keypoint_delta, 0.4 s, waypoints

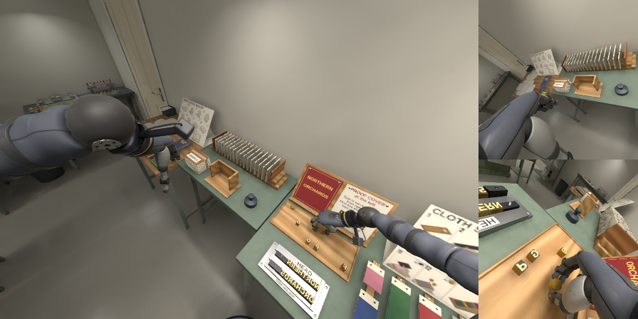R 374 726 350, 0 100 0, -84 0 54, 18, tips 15 32 124, 23 66 125, 6 65 125, -10 40 63, -21 39 56. L -182 298 307, 0 100 0, 10 0 -100, 96, tips 15 12 123, 21 -106 124, 4 -106 125, -13 -107 122, -28 -104 102. Base. Camera 1618, 0 65 76, 100 0 0

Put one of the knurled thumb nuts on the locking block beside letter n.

R489470493490501513512501490t501511496i499493499m500495498r500500496l501501497 L500500500
